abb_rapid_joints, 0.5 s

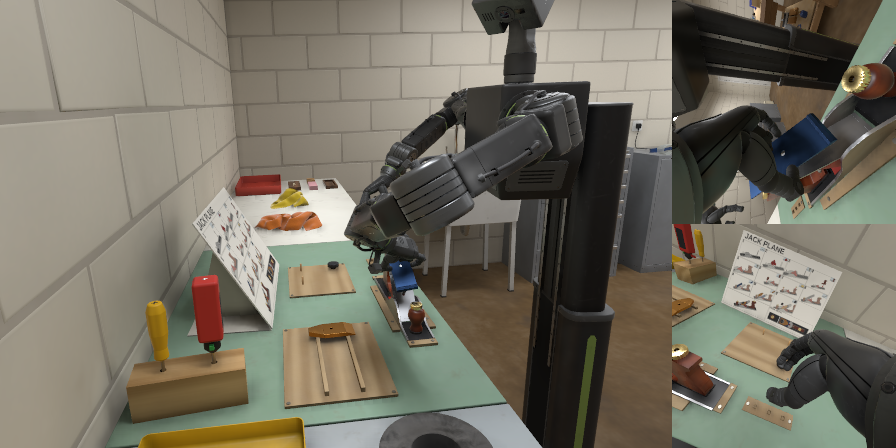R joints 53 101 -85 139 51 -24 59, 347 -280 1029, -3 37 -93, 100 8 0, 32, tips 12 17 104, 20 62 105, 5 62 106, -8 34 56, -18 34 49. L joints 73 42 -108 112 127 -51 -138, 306 24 968, 5 -61 -79, 98 18 -8, 29, tips 14 -11 91, 13 -67 92, 5 -38 53, -8 -36 47, -18 -35 43. Torso joints 842. Base. Camera 421 1017 1357, 4 -96 -27, -100 -3 -3
T_ROB_R: MoveAbsJ [52.9,101.4,-84.9,138.8,50.8,-24.0,59.3], vmax, fine, tool0;
T_ROB_R: g_MoveTo 32.4;
T_ROB_R: Set_thumb [12.5,16.7,104.3];
T_ROB_R: Set_index [19.8,61.6,105.3];
T_ROB_R: Set_middle [5.1,61.7,105.6];
T_ROB_R: Set_ring [-8.4,34.2,55.5];
T_ROB_R: Set_little [-18.5,33.7,49.3];
T_ROB_L: MoveAbsJ [73.4,41.9,-107.6,112.0,126.7,-50.7,-137.7], vmax, fine, tool0;
T_ROB_L: g_MoveTo 28.8;
T_ROB_L: Set_thumb [13.7,-11.3,91.4];
T_ROB_L: Set_index [13.4,-67.3,91.6];
T_ROB_L: Set_middle [5.0,-38.3,52.7];
T_ROB_L: Set_ring [-8.1,-36.3,47.1];
T_ROB_L: Set_little [-18.4,-35.4,42.6];
Set_torso [842.3];
Set_base [0.0,0.0,0.0];

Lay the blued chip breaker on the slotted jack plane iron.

T_ROB_R: MoveAbsJ [52.9,101.5,-84.9,138.8,50.9,-24.0,59.2], vmax, fine, tool0;
T_ROB_R: g_MoveTo 32.8;
T_ROB_R: Set_thumb [11.7,16.4,104.3];
T_ROB_R: Set_index [19.8,61.1,105.3];
T_ROB_R: Set_middle [5.0,61.6,105.5];
T_ROB_R: Set_ring [-8.4,34.2,55.6];
T_ROB_R: Set_little [-18.0,33.4,48.4];
T_ROB_L: MoveAbsJ [70.2,39.9,-107.8,108.8,126.1,-50.9,-141.9], vmax, fine, tool0;
T_ROB_L: g_MoveTo 14.0;
T_ROB_L: Set_thumb [13.2,-17.9,89.6];
T_ROB_L: Set_index [14.3,-60.0,90.0];
T_ROB_L: Set_middle [5.0,-38.3,52.6];
T_ROB_L: Set_ring [-8.2,-36.4,47.0];
T_ROB_L: Set_little [-18.0,-35.1,43.4];
Set_base [0.1,0.0,0.0];
